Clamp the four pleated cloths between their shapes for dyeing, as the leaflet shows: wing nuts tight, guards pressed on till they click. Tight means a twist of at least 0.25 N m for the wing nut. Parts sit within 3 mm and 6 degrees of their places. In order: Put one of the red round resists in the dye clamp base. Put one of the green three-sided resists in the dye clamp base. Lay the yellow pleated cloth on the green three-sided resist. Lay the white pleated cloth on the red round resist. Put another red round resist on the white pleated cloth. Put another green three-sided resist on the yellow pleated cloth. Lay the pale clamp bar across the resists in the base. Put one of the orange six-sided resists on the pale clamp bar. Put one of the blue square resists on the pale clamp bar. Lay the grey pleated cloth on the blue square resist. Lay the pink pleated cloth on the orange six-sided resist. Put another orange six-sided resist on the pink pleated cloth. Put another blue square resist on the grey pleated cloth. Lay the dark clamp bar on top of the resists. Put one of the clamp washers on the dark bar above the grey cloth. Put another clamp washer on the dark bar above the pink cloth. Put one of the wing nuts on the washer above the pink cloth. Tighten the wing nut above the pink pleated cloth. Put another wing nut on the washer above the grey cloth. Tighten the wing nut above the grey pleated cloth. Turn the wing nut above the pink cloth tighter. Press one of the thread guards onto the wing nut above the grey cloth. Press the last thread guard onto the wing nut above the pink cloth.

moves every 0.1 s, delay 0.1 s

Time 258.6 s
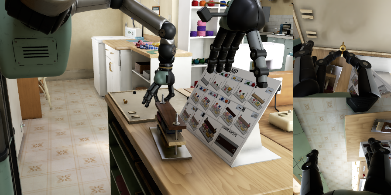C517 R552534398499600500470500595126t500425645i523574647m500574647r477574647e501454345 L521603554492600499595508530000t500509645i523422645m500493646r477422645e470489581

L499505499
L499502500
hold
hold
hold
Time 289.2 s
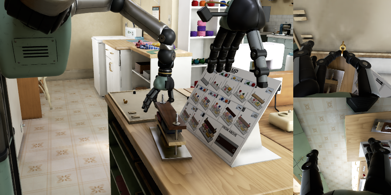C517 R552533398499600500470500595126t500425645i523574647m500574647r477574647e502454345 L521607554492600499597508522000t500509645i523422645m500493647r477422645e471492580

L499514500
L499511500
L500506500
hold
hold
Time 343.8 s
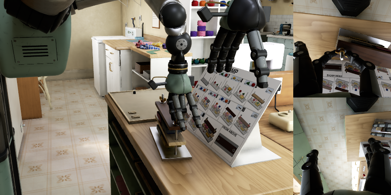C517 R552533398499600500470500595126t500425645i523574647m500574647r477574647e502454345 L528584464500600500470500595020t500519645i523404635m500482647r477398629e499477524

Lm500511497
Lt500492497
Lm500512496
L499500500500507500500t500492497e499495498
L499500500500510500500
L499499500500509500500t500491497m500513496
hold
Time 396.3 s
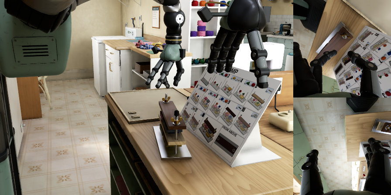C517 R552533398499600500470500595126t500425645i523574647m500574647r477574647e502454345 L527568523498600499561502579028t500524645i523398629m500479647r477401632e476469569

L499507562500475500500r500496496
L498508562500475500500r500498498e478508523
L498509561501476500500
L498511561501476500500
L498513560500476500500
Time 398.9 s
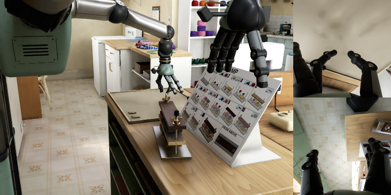C517 R552533398499600500470500595126t500425645i523574647m500574647r477574647e502454345 L528604619500600499436501577028t500524645i523398629m500479647r477397629e469502581

hold
hold
hold
B499502498
B498511490
B496524477
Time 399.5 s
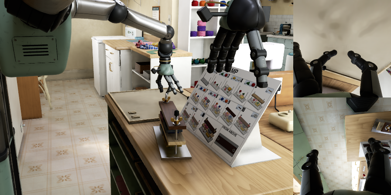C517 R552534398499600500470500596126t500425645i523574647m500574647r477574647e500453346 L528604619500600499437501577028t500524645i523398629m500479647r477397629e469502583

B494538465
B492548456
B491557449
L497500501 B490560446
B490560445
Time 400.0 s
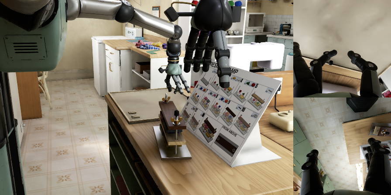C517 R531533400499600500485500599126t500425645i523574647m500574647r477574647e469453358 L542603622500600499449501586028t500524645i523398629m500479647r477397629e479502596

B491557447
L500498497500500500500 B492553451
L499499499 B494542461
B495531471
B497518482
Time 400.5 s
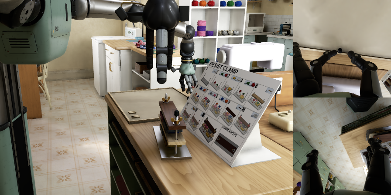C517 R508533408499600500504501600126t500425645i523574647m500574647r477574647e443454373 L560604623499600498466501594028t500524645i523398629m500479647r477397629e492502607

hold
hold
hold
hold
hold
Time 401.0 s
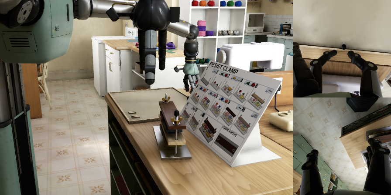C517 R507534406499600500505500600126t500425645i523574647m500574647r477574647e441454374 L561603621499600499467501595028t500524645i523398629m500479647r477397629e493502608

hold
hold
hold
hold
L498505500
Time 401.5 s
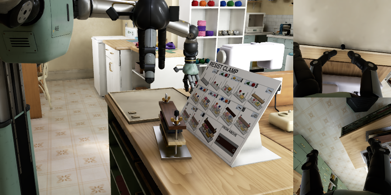C517 R507533407499600500505500600126t500425645i523574647m500574647r477574647e441453374 L561603622500600499467501594028t500524645i523398629m500479647r477397629e493502608

L497512501
L497517501
L499517500
L498513500500500499500
L499508500
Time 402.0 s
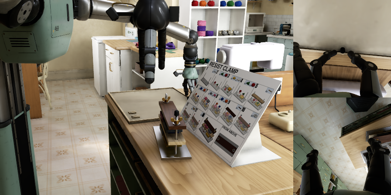C517 R507533407499600500505500600126t500425645i523574647m500574647r477574647e441454374 L561611622499600499467501594028t500524645i523398629m500479647r477397629e493508605

hold
L498500499
Lm500499500
hold
hold
hold
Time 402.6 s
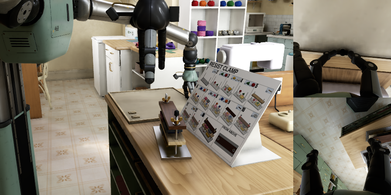C517 R507533407499600500505500600126t500425645i523574647m500574647r477574647e441454374 L561613622500600499467501594028t500524645i523398629m500479647r477397629e493509605

Lt500496500m500504500
Lt500494500m500506500
hold
Lt500494500m500506500
Lt500494500m500506500
Lt500494500m500506500
Lt500496499m500502499
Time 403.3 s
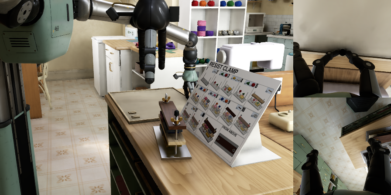C517 R507533407499600500505500600126t500425645i523574647m500574647r477574647e441454374 L561613622500600499467501594013t500517645i523398629m500486647r477397629e493509605

Li500501501m500506497r500502502
Lt500494497i500505504m500511495r500506505
Lt500497498i500506505m500507497
Lt500496499i500506505m500507498r500506505
Lt500496499i500506505r500506505
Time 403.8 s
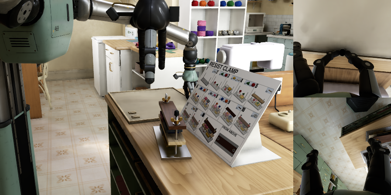C517 R507533407499600500505500600126t500425645i523574647m500574647r477574647e441454374 L561613622500600499467501594011t500516645i523402633m500487647r477402633e493509605

Li500506505r500506505
L498498500i500507505r500505503
L498492500i500504503r500501500
L498485499
L497471496500502500500i500501500r500503501
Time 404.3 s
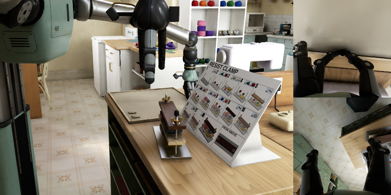C517 R507533407499600500505500600126t500425645i523574647m500574647r477574647e441454374 L561611622500600499467501594011t500516645i523410639m500487647r477409638e493507607

L494459492500504500500
L490455478499510500500t500495498m500508497r500504503
L485459464499517501500i500502501m500507497r500502502
L482468454500523501500m500508497r500502502e491471510
L480477448500526500500t500494498i500504502m500510497r500503502
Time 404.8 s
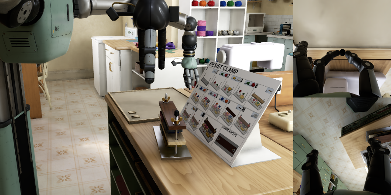C517 R507533407499600500505500600126t500425645i523574647m500574647r477574647e441454374 L555589608500600498491502600011t500515645i523412640m500487647r477412640e486490617

L479483446500527500500t500493498i500505503m500511496r500504502
L480484446500527501500t500492497i500506503m500512495r500504502
L479485445500527501500t500493498i500506503m500511496r500505503
L479485445499528501500t500493497i500506503m500512495r500505503
L479485446499528501500t500495498i500503502m500508497e509487485
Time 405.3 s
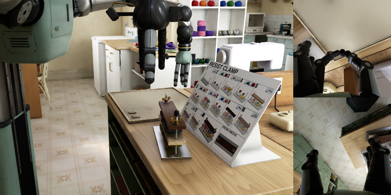C517 R507533407499600500505500600126t500425645i523574647m500574647r477574647e441454375 L545581582499600499537501593010t500515645i523418643m500488647r477417643e486482616

L480485445499527500500t500496498i500499500m500506497r500501500e511486481
L479485444500527500500i500495498r500497498e513487477
L479485445500527501500i500494497r500494497e514488474
L479485445500528501500i500495497m500507498r500494497e515489471
L480486446499527500500t500496499i500496498e514488469
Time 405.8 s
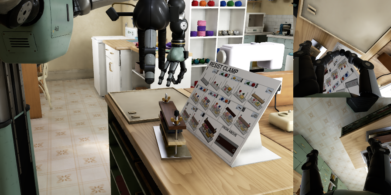C517 R507533407499600500505500600126t500425645i523574647m500574647r477574647e441453375 L534574552498600500579502562011t500515645i523416642m500487647r477416642e492475604

L480485446499527500500i500497498r500498498
L480486449500526500500
L482490456500523501500
L486494464499518501500
L491501478499511500500
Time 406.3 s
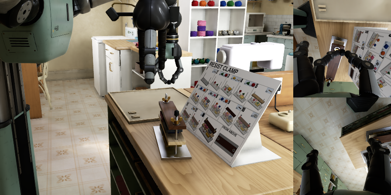C517 R507534406499600500505500600126t500425645i523574647m500574647r477574647e441453374 L524567523497600501599503517011t500516645i523412640m500487647r477413640e498470587

L495507491499505500500
L498506499
hold
hold
hold
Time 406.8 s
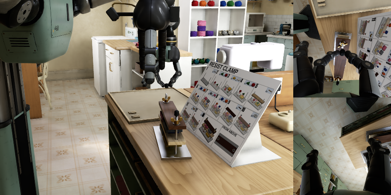C517 R507533407499600500505500600126t500425645i523574647m500574647r477574647e441453374 L523569521497600500599503512011t500516645i523412640m500487647r477413640e499471585

hold
hold
L499500502
L500500504
hold
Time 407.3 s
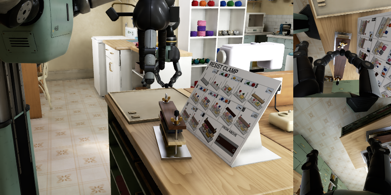C517 R507533406499600500505500600126t500425645i523574647m500574647r477574647e441453374 L523570521497600500599503512011t500516645i523412640m500487647r477413640e499471585

hold
hold
L498503500
L497506499
L497508500
L498508501
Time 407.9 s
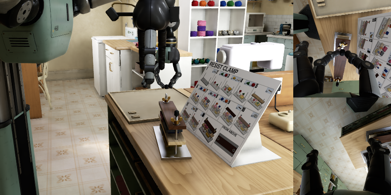C517 R507533406499600500505500600126t500425645i523574647m500574647r477574647e441453374 L523571521497600500599503512011t500516645i523412640m500487647r477413640e499472585

L499507501
L499506501
L499504501
L499503501
L499502501
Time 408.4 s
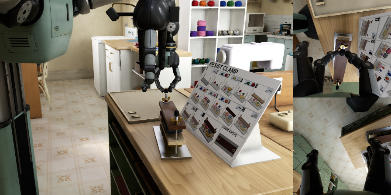C517 R507533406499600500505500600126t500425645i523574647m500574647r477574647e441453374 L523575521497600500599503512011t500516645i523412640m500487647r477413640e500474585

L499502501
L499501501
L499501501
hold
hold
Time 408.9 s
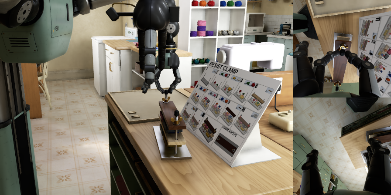C517 R507533406499600500505500600126t500425645i523574647m500574647r477574647e441453374 L523576520497600500599503512011t500516645i523412640m500487647r477413640e500475584

hold
L498500501
hold
L498501502
hold
hold
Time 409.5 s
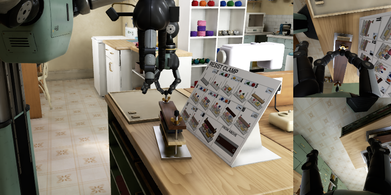C517 R507533406499600500505500600126t500425645i523574647m500574647r477574647e441453374 L523577521497600500599503512011t500516645i523412640m500487647r477413640e500475585

hold
L499501501
L500503501
L500504501
hold
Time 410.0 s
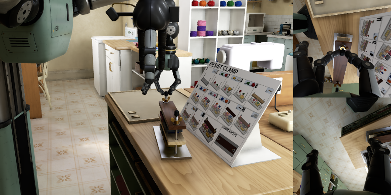C517 R507533406499600500505500600126t500425645i523574647m500574647r477574647e441453374 L523578521497600500599503512011t500516645i523412640m500487647r477413640e500476584

L499501501
Lt500494498i500501501m500509497r500501501
Li500504502m500510496r500503502
Lt500493497i500506503m500511495r500505503
Lt500492497i500506503m500513495r500506503
L499499501t500491496i500506503m500514494r500506503
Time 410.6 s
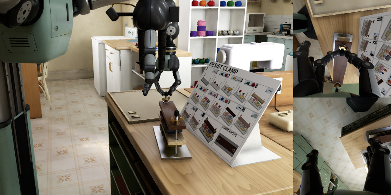C517 R507533406499600500505500600126t500425645i523574647m500574647r477574647e441453374 L523578520497600500599503512010t500515645i523417642m500488647r477417642e500476584

L499497501t500491497r500505502e500497495
Lt500493497i500504502m500512495r500504502
Lt500494498i500502501m500510496r500502501
Lt500493497m500512495
Lt500492497m500513495
Lt500493497m500510496
Lt500498499m500504499
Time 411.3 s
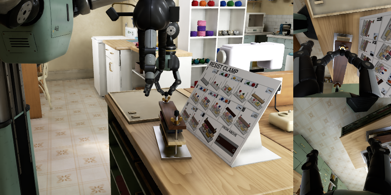C517 R507533406499600500505500600126t500425645i523574647m500574647r477574647e441453374 L523577520497600500599503512013t500517645i523422645m500486647r477422645e500475584

Lt500501500m500499500
hold
Lt500501500
Lt500501500m500499500
Lt500503500m500497500
Lt500507500i500492496m500492499r500492496
Lt500506500i500486492m500494499r500486493
Lt500504500i500486492r500486492
Lt500501500i500487491r500487491
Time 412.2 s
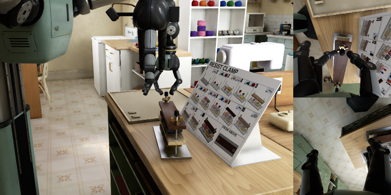C517 R507533406499600500505500600126t500425645i523574647m500574647r477574647e441454374 L523577520497600500599503512026t500523645i523411639m500479646r477410639e500475584

Li500489492r500489491
Li500491493r500490493
hold
Li500496497
Lr500499499
hold
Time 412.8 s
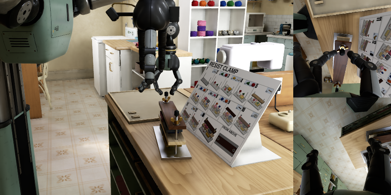C517 R507533406499600500505500600126t500425645i523574647m500574647r477574647e441454374 L523577520497600500599503512026t500523645i523397629m500479646r477398630e500475584

Lt500502500m500498501
L498493501t500505500m500495501
L498486502t500509500m500491500
L498474504t500511500m500489500
L498463507t500512500m500488500e491477506
L495458519t500513500m500488500e483466513
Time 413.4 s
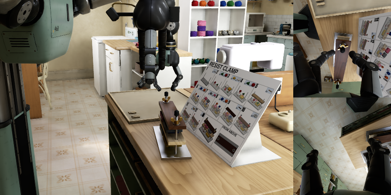C517 R507533406499600500505500600126t500425645i523574647m500574647r477574647e441453374 L523567522497600500599503512047t500533645i523397629m500468647r477398629e497469586

L491461532t500513500m500488500e478468525
L489470542500500500500t500513500m500488500e476479534
L489479546t500513500m500488500e477490537
L490485542t500512500m500489500e478493532
L492489532e481488519
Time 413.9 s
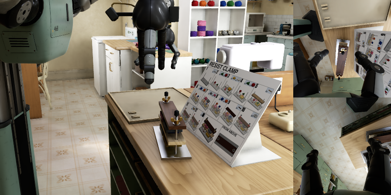C517 R507533407499600500505500600126t500425645i523574647m500574647r477574647e441453374 L518553540498600500599502512078t500548646i523397629m500453647r477398629e484458604

L495492521t500505499e486489510
L496494512
L497497505
L499499502
hold
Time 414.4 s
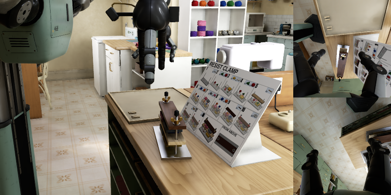C517 R507533406499600500505500600126t500425645i523574647m500574647r477574647e441453374 L517550548497600500599503512090t500554645i523397629m500447647r477398629e480455608

hold
hold
hold
hold
hold
